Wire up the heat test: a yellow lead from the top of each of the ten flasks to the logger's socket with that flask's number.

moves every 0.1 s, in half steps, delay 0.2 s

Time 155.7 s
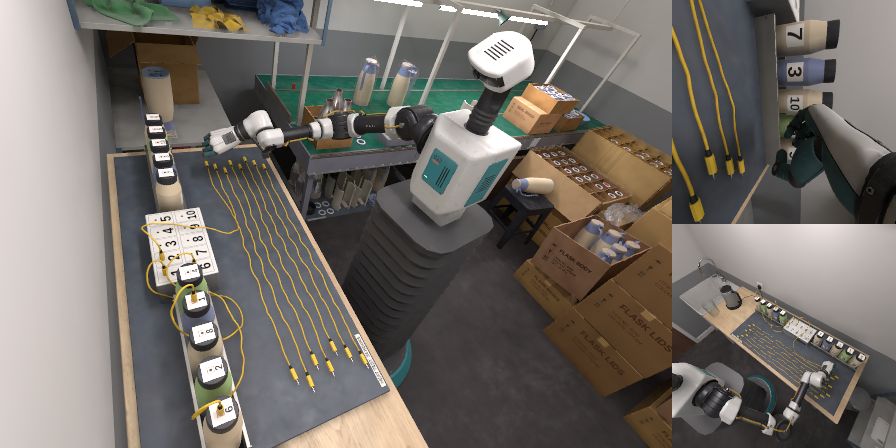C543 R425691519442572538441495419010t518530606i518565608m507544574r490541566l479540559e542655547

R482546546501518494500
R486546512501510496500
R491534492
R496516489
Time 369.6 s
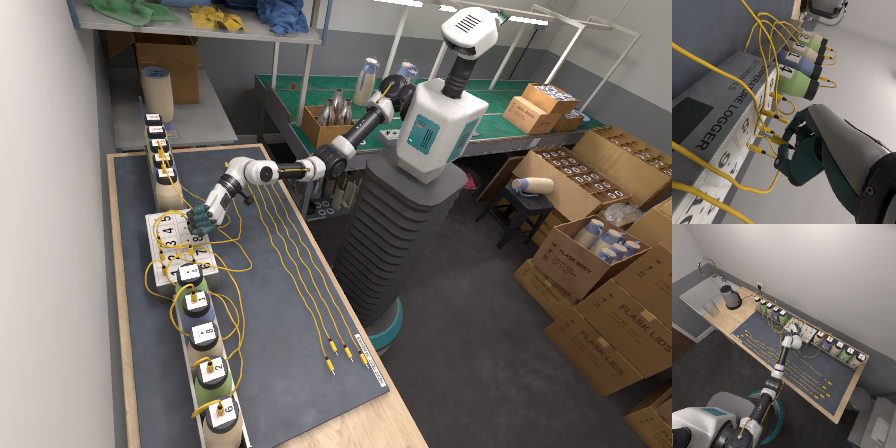C543 R435678412415539465538500407000t518537606i519558607m507545562r490543556l478542551e531665496

R494508500499500508500
R487522500499500515500
R491528501499500515500
R500520500500500513500
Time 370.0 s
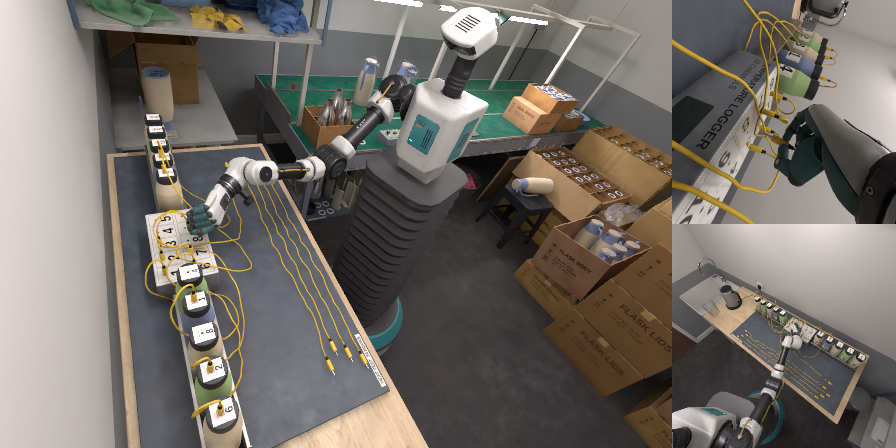C543 R434679412414537465538500407000t518537606i518558607m507545562r490543556l478542551e531665496

R504516500
R504512500
R504508500
R502506501
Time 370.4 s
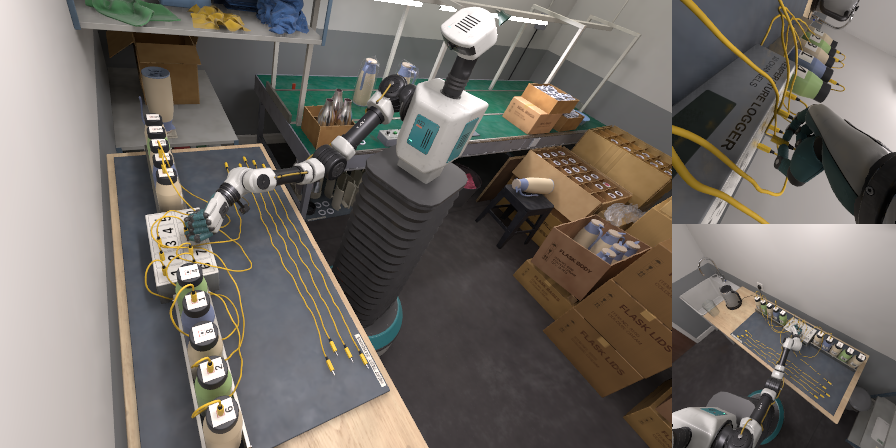C543 R433684412411530465537503407000t518537606i518558607m507545562r490543556l478542551e531666497

R502504501
hold
Rt501507497i501494497
Rt501508496i501492496
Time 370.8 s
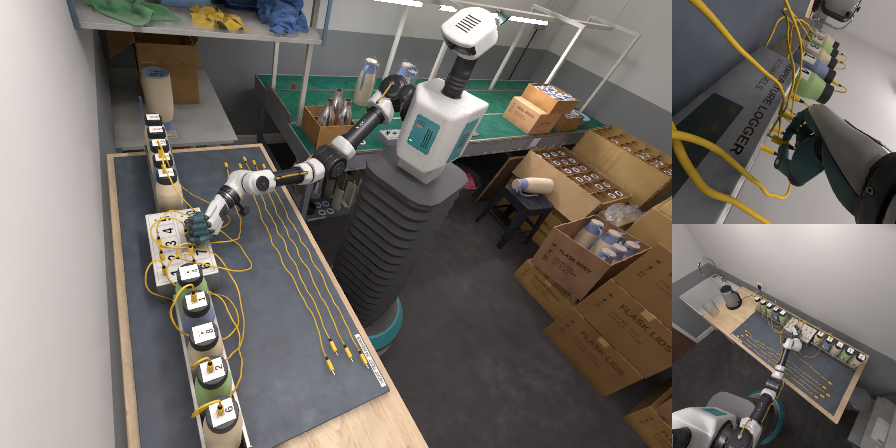C543 R433686412411529465537503407000t518537605i518558607m507545562r490543556l478542551e531666497

Rt501510495i502491495
R504500500t502516491i503486491m500500501r500500501
R506500500499500504500t504522485i505479485
R506502502
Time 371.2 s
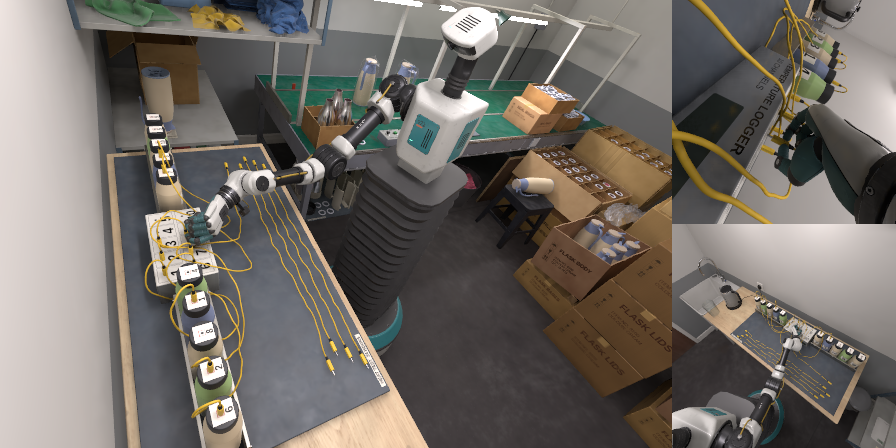C543 R432686412411529465537503407000t518538605i518558607m507545562r490543556l478542551e531665497

R506504502499500504500t504522485r499500500
R504506501t504522484m500500499
R504506500
R504508500499498497500
